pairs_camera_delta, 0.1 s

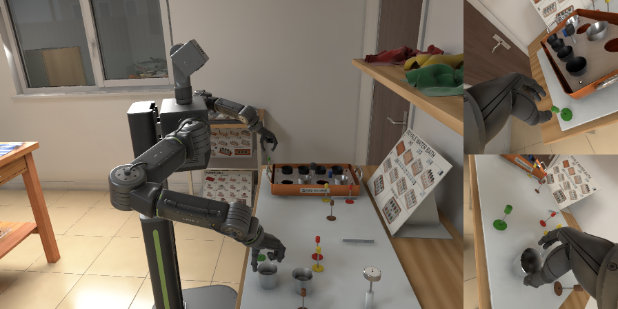R 97 300 965, 6 94 34, 85 -23 48, 65, tips 13 0 105, 20 78 105, 5 78 105, -8 34 56, -18 33 50. L 180 -27 1709, 5 94 35, -100 6 -1, 27, tips 13 -20 104, 20 -60 105, 5 -59 105, -8 -34 56, -18 -33 50. Base. Camera 709, -6 -94 -35

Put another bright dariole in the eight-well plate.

R: position x=+1 y=+23 z=+9 rotation rx=-0.1 ry=+0.0 rz=+0.0 grip=-9 thumb thumb_x=+0 thumb_y=+4 thumb_z=+0 index index_x=+0 index_y=-4 index_z=+0 middle middle_x=+0 middle_y=-4 middle_z=+0 ring ring_x=+0 ring_y=+1 ring_z=+0 little little_x=+0 little_y=+0 little_z=+0 | L: position x=+0 y=+0 z=+0 grip=-1 thumb thumb_x=+0 thumb_y=+1 thumb_z=+0 index index_x=+0 index_y=+0 index_z=+0 middle middle_x=+0 middle_y=+0 middle_z=+0 ring ring_x=+1 ring_y=+0 ring_z=+0 little little_x=+0 little_y=+0 little_z=+0 | base forward=+0 left=+0 turn_left=+0.0
